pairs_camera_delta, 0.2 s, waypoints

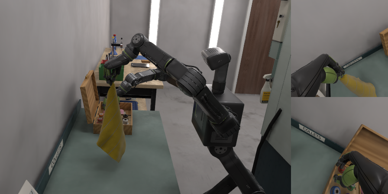R -206 82 1561, -12 98 14, -99 -10 -12, 26, tips 15 26 124, 24 67 125, 6 67 125, -10 40 66, -22 39 59. L -155 -68 1188, -15 92 37, 98 9 17, 0, tips 15 -44 124, 23 -48 125, 6 -47 125, -10 -43 56, -22 -42 51. Base. Camera 792, 7 -94 -35

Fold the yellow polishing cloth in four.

R: position x=+0 y=+0 z=+0 rotation rx=-0.2 ry=-0.1 rz=+0.1 grip=-1 thumb thumb_x=+0 thumb_y=+0 thumb_z=+0 index index_x=+0 index_y=+0 index_z=+0 middle middle_x=+0 middle_y=+1 middle_z=+1 ring ring_x=+0 ring_y=+0 ring_z=+0 little little_x=+1 little_y=+1 little_z=-1 | L: position x=+0 y=+0 z=+0 rotation rx=+0.0 ry=-0.1 rz=+0.0 thumb thumb_x=+4 thumb_y=-31 thumb_z=-17 index index_x=-5 index_y=+17 index_z=-8 middle middle_x=-2 middle_y=+16 middle_z=-10 ring ring_x=+0 ring_y=+0 ring_z=+0 little little_x=+1 little_y=+1 little_z=+1 | base forward=+0 left=+1 turn_left=+0.0
